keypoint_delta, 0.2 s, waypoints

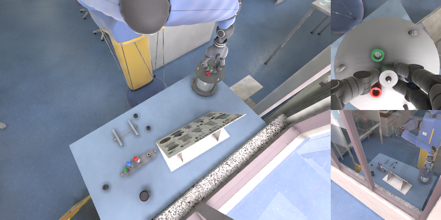R 283 732 630, 3 100 0, 100 -3 -7, 20, tips 0 -21 176, 15 22 178, -15 21 178. Base. Camera 922, 0 90 43, 100 0 0

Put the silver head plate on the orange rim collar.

R500499499495500501504500501t500498500i500502500m500502500 B500500500
